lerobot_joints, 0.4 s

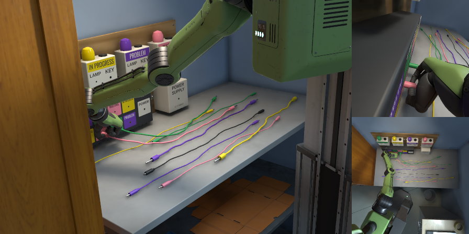R joints 25 42 32 -77 144, 340 -675 855, 19 -34 -92, -94 -32 -7, 1, tips 15 35 105, 18 58 107, 7 45 62, -10 43 56. Torso joints 829. Base. Camera 599 721 1455, -33 -87 -36, -93 37 -6
{"j1.pos": 25.4, "j2.pos": 41.5, "j3.pos": 31.7, "j4.pos": -77.3, "j5.pos": 144.0, "grip.pos": 1, "thumb_x.pos": 15.3, "thumb_y.pos": 35.3, "thumb_z.pos": 105.0, "index_x.pos": 18.5, "index_y.pos": 57.7, "index_z.pos": 107.3, "middle_x.pos": 6.6, "middle_y.pos": 45.1, "middle_z.pos": 62.3, "ring_x.pos": -10.1, "ring_y.pos": 43.4, "ring_z.pos": 56.0, "t1.pos": 828.7, "forward.pos": 0.0, "left.pos": 0.0, "turn_left.pos": 0.0}

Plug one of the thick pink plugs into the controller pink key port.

{"j1.pos": 26.1, "j2.pos": 41.7, "j3.pos": 30.1, "j4.pos": -75.3, "j5.pos": 144.1, "grip.pos": 0, "thumb_x.pos": 21.7, "thumb_y.pos": 57.6, "thumb_z.pos": 91.4, "index_x.pos": 23.4, "index_y.pos": 35.5, "index_z.pos": 91.5, "middle_x.pos": 6.6, "middle_y.pos": 45.2, "middle_z.pos": 61.7, "ring_x.pos": -10.1, "ring_y.pos": 43.4, "ring_z.pos": 56.0, "t1.pos": 833.2, "forward.pos": 0.0, "left.pos": 0.0, "turn_left.pos": 0.0}
